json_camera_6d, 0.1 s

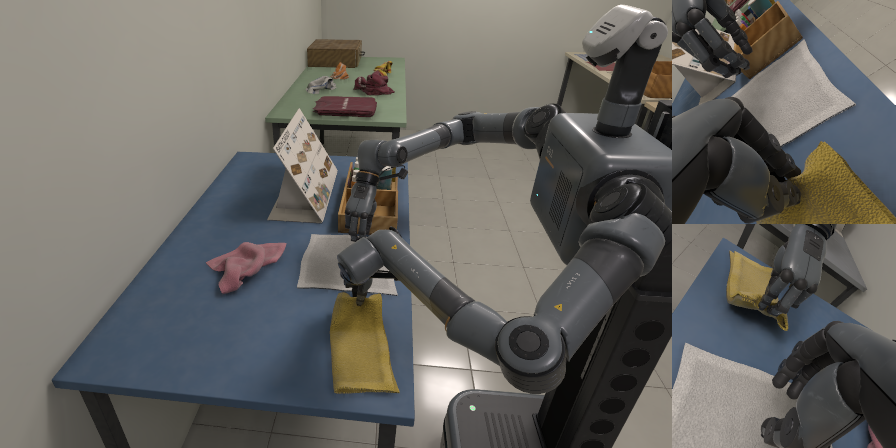R 75 27 1226, 1 86 52, -43 47 -77, 29, tips 17 24 123, 26 70 124, 6 70 125, -13 40 66. L 59 176 1086, -1 82 57, 1 57 -82, 1, tips 15 -34 124, 24 -51 125, 6 -52 126, -14 -43 56. Base. Camera 789, -1 -85 -52
{"right": {"position": [0.075, 0.027, 1.226], "rotation": [0.904, 0.212, -0.370, -0.427, 0.472, -0.771], "gripper": 0.029, "thumb": [0.017, 0.024, 0.123], "index": [0.026, 0.070, 0.124], "middle": [0.006, 0.070, 0.125], "ring": [-0.013, 0.040, 0.066]}, "left": {"position": [0.059, 0.176, 1.086], "rotation": [1.000, -0.003, 0.015, 0.014, 0.566, -0.825], "gripper": 0.001, "thumb": [0.015, -0.034, 0.124], "index": [0.024, -0.051, 0.125], "middle": [0.006, -0.052, 0.126], "ring": [-0.014, -0.043, 0.056]}, "base": [0.000, 0.000, 0.000]}

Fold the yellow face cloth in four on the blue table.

{"right": {"position": [0.075, 0.027, 1.226], "rotation": [0.904, 0.213, -0.370, -0.427, 0.472, -0.771], "gripper": 0.029, "thumb": [0.017, 0.024, 0.123], "index": [0.026, 0.070, 0.124], "middle": [0.006, 0.070, 0.125], "ring": [-0.013, 0.041, 0.066]}, "left": {"position": [0.059, 0.175, 1.083], "rotation": [1.000, -0.005, 0.015, 0.015, 0.573, -0.820], "gripper": 0.000, "thumb": [0.020, -0.065, 0.111], "index": [0.023, -0.034, 0.119], "middle": [0.006, -0.037, 0.117], "ring": [-0.013, -0.043, 0.056]}, "base": [0.000, 0.000, 0.000]}
